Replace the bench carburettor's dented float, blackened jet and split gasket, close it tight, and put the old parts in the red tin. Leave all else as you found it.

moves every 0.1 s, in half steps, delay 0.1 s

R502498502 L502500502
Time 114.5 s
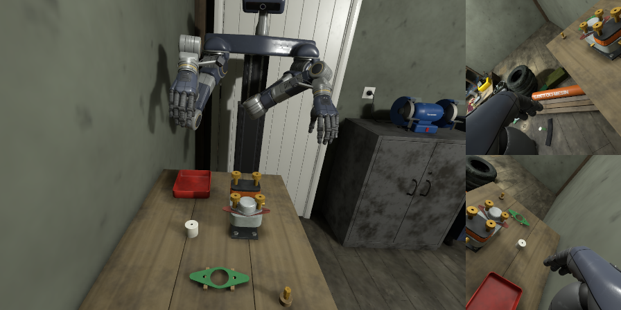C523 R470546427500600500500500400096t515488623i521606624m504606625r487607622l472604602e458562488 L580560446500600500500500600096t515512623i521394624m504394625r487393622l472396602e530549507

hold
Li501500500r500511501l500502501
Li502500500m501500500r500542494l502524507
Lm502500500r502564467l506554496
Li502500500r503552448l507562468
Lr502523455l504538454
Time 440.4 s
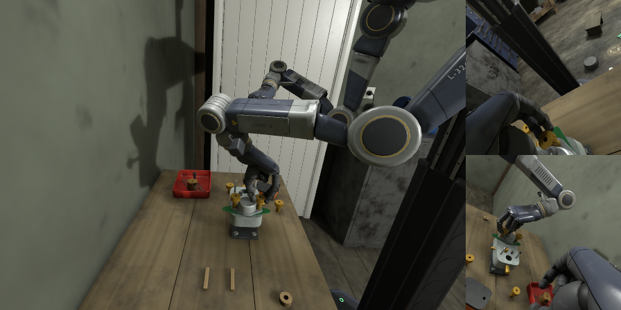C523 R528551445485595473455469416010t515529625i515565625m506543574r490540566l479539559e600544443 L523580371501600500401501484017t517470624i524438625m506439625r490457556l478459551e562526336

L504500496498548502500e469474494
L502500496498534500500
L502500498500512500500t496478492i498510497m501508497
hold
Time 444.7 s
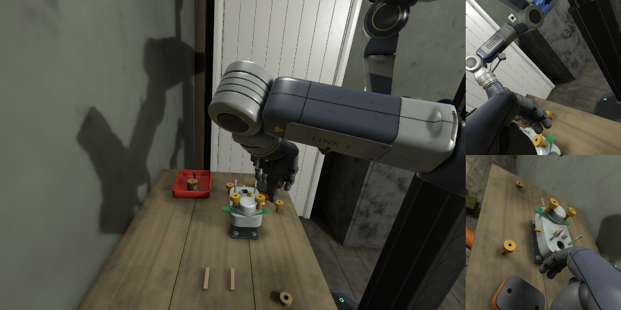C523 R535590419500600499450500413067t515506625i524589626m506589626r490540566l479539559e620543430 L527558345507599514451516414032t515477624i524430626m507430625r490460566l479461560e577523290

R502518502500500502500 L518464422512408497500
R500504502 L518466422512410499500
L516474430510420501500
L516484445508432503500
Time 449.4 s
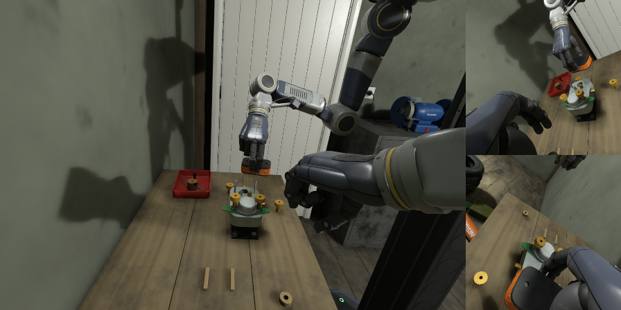C523 R521570400500600501483501401053t515513625i524580625m506581625r490542556l478542551e596543441 L532551319484595526550531419032t515477624i524430626m507430625r490460566l479461560e614541309

R472484456498476500500
R486506475498486502500
R495522490498494502500
R500528500
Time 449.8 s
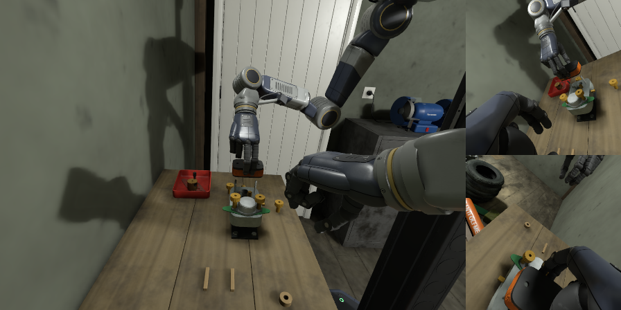C523 R515568391500600500500500400053t515513625i524580625m506581625r490542556l478542551e581539442 L532551319484595526550531419032t515477624i524430626m507430625r490460566l479461560e615541310

R500520502
L500500502
hold
hold
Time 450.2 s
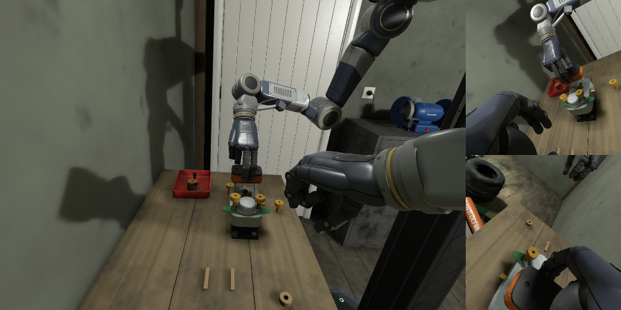C523 R515572391500600500500500400053t515513625i524580625m506581625r490542556l478542551e581539442 L532551319484595526550531419032t515477624i524430626m507430625r490460566l479461560e615541310

R504506502
R504512502500500502500
R502514502
R502512502500498502500
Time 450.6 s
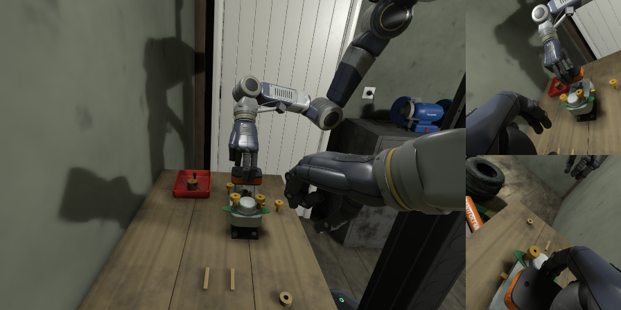C523 R515574391499600500500500400053t515513625i524580625m506581625r490542556l478542551e582540442 L532551319484595526550531419032t515477624i524430626m507430625r490460566l479461560e614541309

hold
hold
hold
R502512502
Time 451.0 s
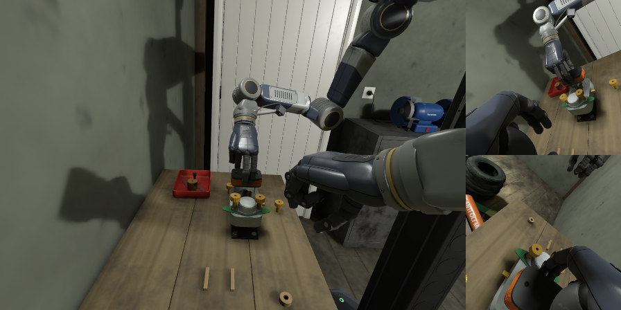C523 R515575391499600500501500400053t515513625i524580625m506581625r490542556l478542551e582540442 L532551319484595526550531419032t515477624i524430626m507430625r490460566l479461560e614541309

R502524502
R502528502
R502526500
R502524500
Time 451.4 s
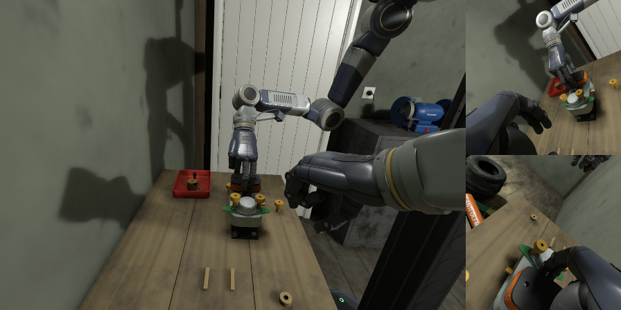C523 R515580391499600500501500400053t515513625i524580625m506581625r490542556l478542551e583540442 L532551319484595526550531419032t515477624i524430626m507430625r490460566l479461560e614541309

R502522502t501511499i500496500m500494499
R502512502t500504500i500499500m500498500
Rt500499500i500501500m500501500
Rt500498500i500502500m500502500
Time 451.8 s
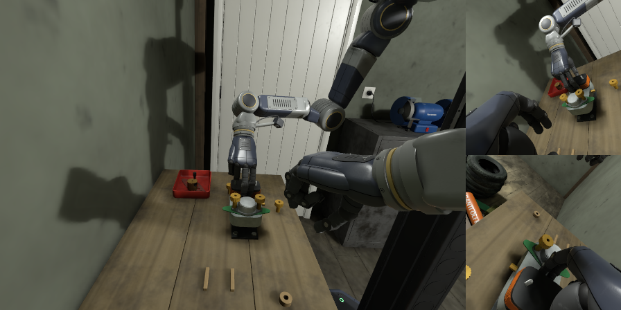C523 R515584391499600500501500400054t515512625i524581625m507581626r490542556l478542551e584540442 L532551319484595526550531419032t515477624i524430626m507430625r490460566l479461560e614541309

Rt500497500i500503500m500503500
Rt500496500i500504500m500504500
R502498500t500495500i500505500m500506500r500500503l500499501
Rr500499504l501498506
Rr500498507l500499504
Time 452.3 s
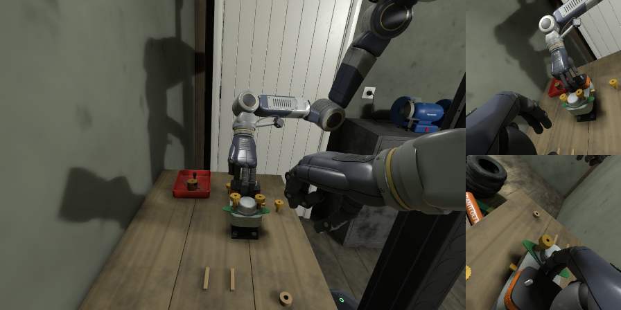C523 R515584391499600500501500400063t515507625i524586625m507586626r490542557l478541551e584540442 L532551319484595526550531419032t515477624i524430626m507430625r490460566l479461560e614541309

Rr500499504l500499503
Rr500501503l500500502
Rr500500502
Rr500500502
Rl500500502
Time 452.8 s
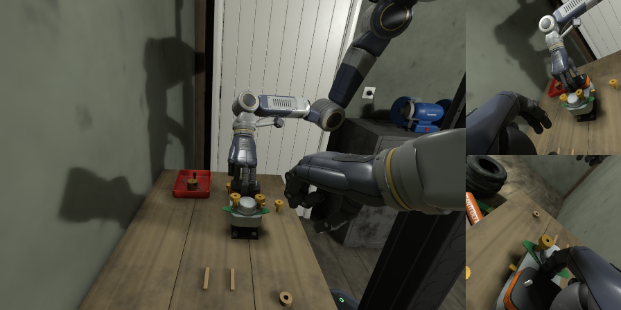C523 R515584391499600500501500400068t515505625i524588625m507589626r490541564l478540557e584540442 L532551319484595526550531419032t515477624i524430626m507430625r490460566l479461560e614541309

Rr500500502
R502496502
R502478502r500499501l501500501
R502460504t500503500i500496500m500496500l501499501
R499452510t500511500i500488500m500488500
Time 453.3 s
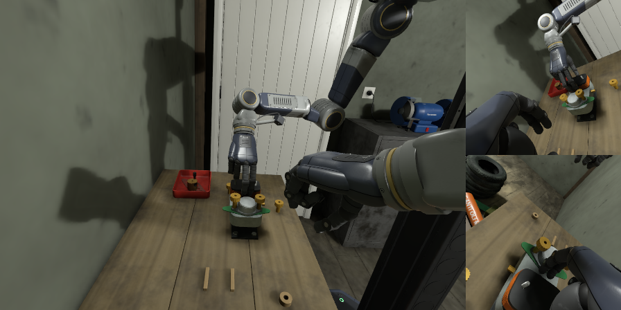C523 R515581391499600500501500400068t515505625i524588625m507589626r490541566l478540559e584540442 L532551319484595526550531419032t515477624i524430626m507430625r490460566l479461560e614541309

R494454521500496500500t500511500i500488500m500488500
R484468547500490498500t500510500i500488500m500487500
R472484573500486498500t500510500i500495500m500494500
R467496587500484498500t500509500i500495500m500494500
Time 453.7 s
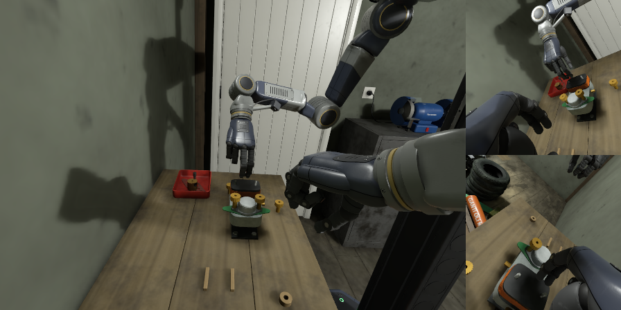C523 R512573398499600500506500400042t515517625i524574625m507574626r490540566l479539560e580539443 L532551319484595526550531419032t515477624i524430626m507430625r490460566l479461560e614541309

R467506589500484498500t500500499m500497499
R474530570500486500500t500504499i499494500m500494499r500500498l500501498
R484554545500490500500t500501500i499499500m500499500r500501500l500501500
R496572520t500507499i499498499m500498499r500500499l500500499
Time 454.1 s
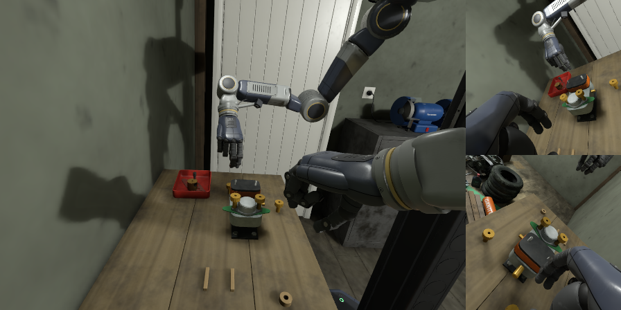C523 R506577415500600499517499401031t515522624i524569626m507569625r490540565l479539559e573534448 L532551319484595526550531419032t515477624i524430626m507430625r490460566l479461560e614541309

R500576506t500501500i500501500m500501500r500500501l500500501
R502562500t500502500i500498500m500498500
R502538500t500505499i500496499m500496499r500500499l500500499
R502516500t500499500i501500500m500501500r500500501l501500500
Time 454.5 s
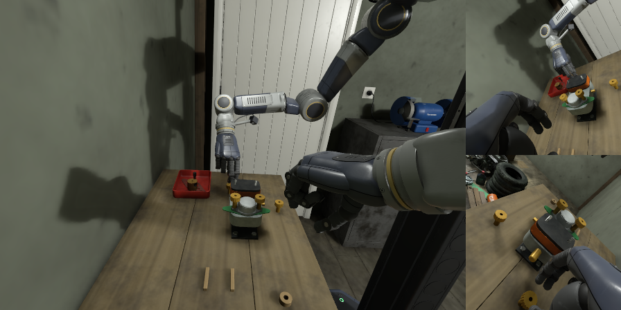C523 R505592416500600500518500402027t515526624i523568625m507568625r490540566l478539559e572534448 L532551319484595526550531419032t515477624i524430626m507430625r490460566l479461560e615541310

hold
Ri500503501m500503501r500500501
hold
R502500500
R502512500
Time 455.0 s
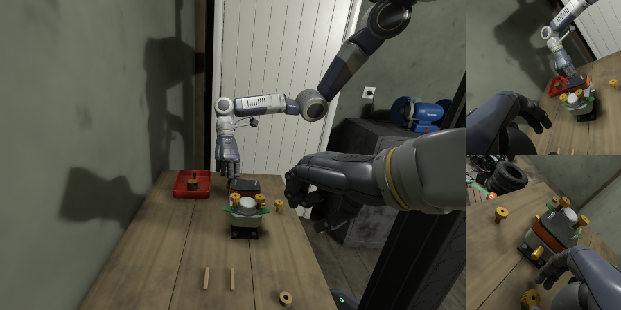C523 R505593416500600500517500402029t515525624i524569625m507569625r490540566l479539559e572534448 L532551319484595526550531419032t515477624i524430626m507430625r490460566l479461560e614541310

R502522502
R502524502
R502522502
hold
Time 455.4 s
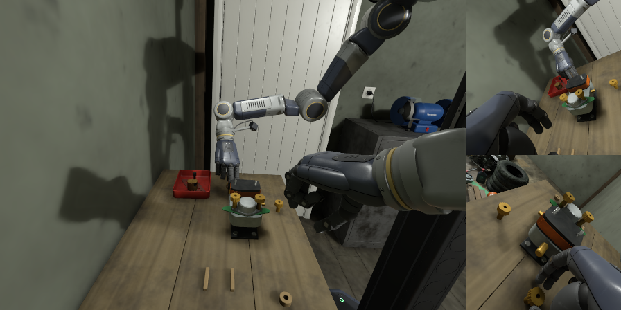C523 R505597416500600500517500402029t515525624i523569626m507569625r490540566l479539559e571534448 L532551319484595526550531419032t515477624i524430626m507430625r490460566l479461560e614541310

R502502500
hold
Rt500504501i500495500m500495500
hold
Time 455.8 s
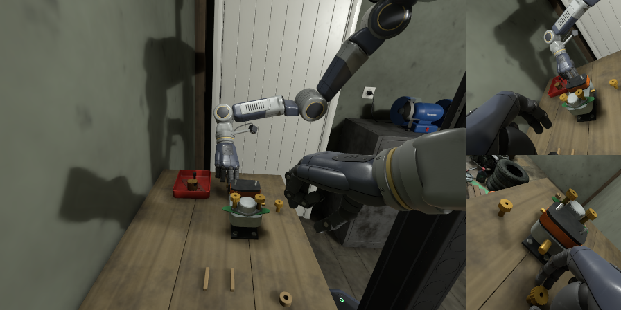C523 R505599416500600500517500402029t515525624i523569626m507569625r490540566l479539559e571534447 L532551319484595526550531419032t515477624i524430626m507430625r490460566l479461560e614541310

Rt500504500i500494500m500495500
Rt500505500i500495500m500495500
Rt500504499i500498499m500499499
Rt501510497i500496498m499497498r500500498l500500499
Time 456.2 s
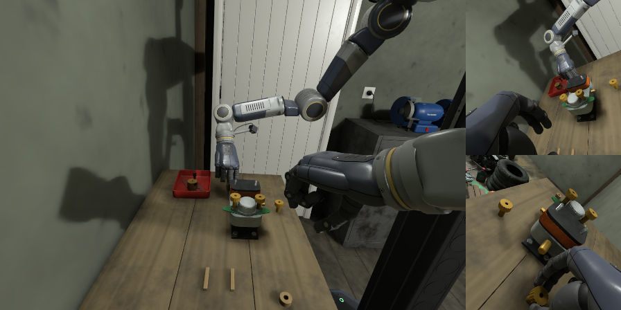C523 R505599416500600500517500402020t515528625i524563626m507563626r490540566l479539559e571534447 L532551319484595526550531419032t515477624i524430626m507430625r490460566l479461560e614541310

Rt502517495i499494498m499494497r500500497l500500497
Rt501517494i499492497m499493497
Rt501516495i498491497m500492497r500500497
Rr500500497l501500498
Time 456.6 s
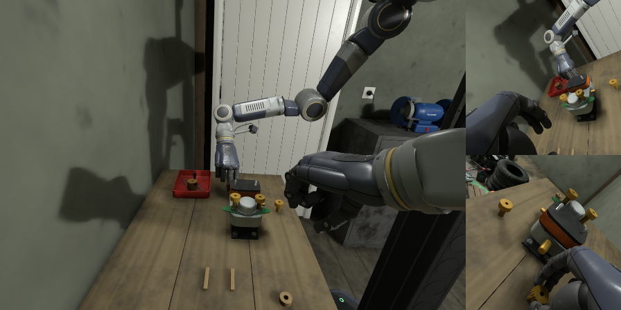C523 R505599416500600500517500402017t515531624i524563625m506564625r490540563l479539557e571534447 L532551319484595526550531419032t515477624i524430626m507430625r490460566l479461560e614541310

Rl501501498
Rr500500497l501501498
Rr500500497l500500498
R502486502
R502462502r500501497l500500498e501500510
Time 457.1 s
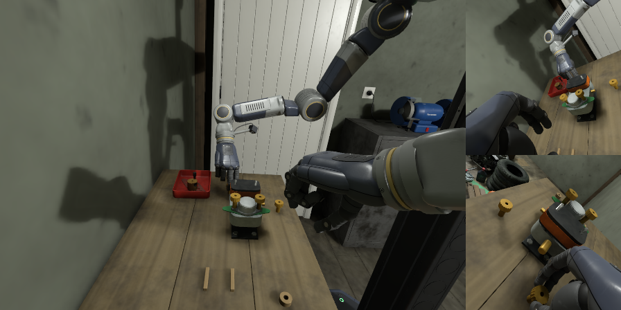C523 R505599416500600500517500402017t515531624i523563625m506564625r491540560l479540554e571534447 L532551319484595526550531419032t515477624i524430626m507430625r490460566l479461560e614541310

R502436496500494500500e497496512
R503414490500484500500
R506410473502462500500r499501499l500501499
R508422451502432500500
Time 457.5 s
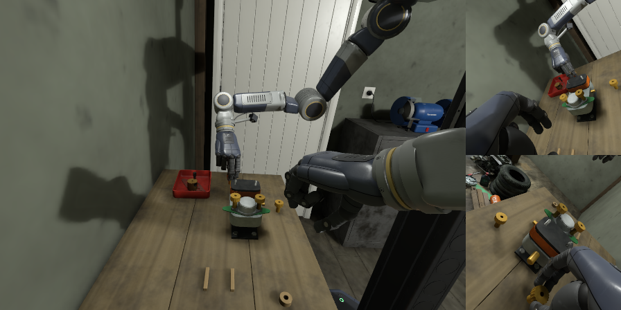C523 R505586415500600500523500403017t515531624i523563625m506564625r491541557l479540552e570533449 L532551319484595526550531419032t515477624i524430626m507430625r490460566l479461560e614541309

R509436435500412498500
R508446431500406498500r500502499l500501499
R509450435500408500500
R509452441500414500500
